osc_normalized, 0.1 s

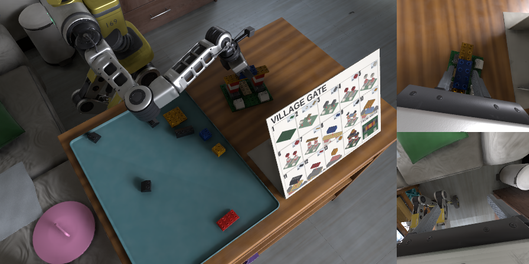R 281 -371 888, 0 0 -100, 0 -100 0, 110. L -358 524 890, -50 14 -86, 26 96 0, 41. Base. Camera 163 1066 1735, -25 -44 -86, -83 55 -4

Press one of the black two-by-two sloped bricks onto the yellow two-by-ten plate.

[0.000, 0.000, 0.000, 0.000, 0.000, 0.000, -1.00, 0.000, 0.000, 0.057, 0.000, 0.000, 0.000, 0.26, 0.000, 0.000, 0.000]
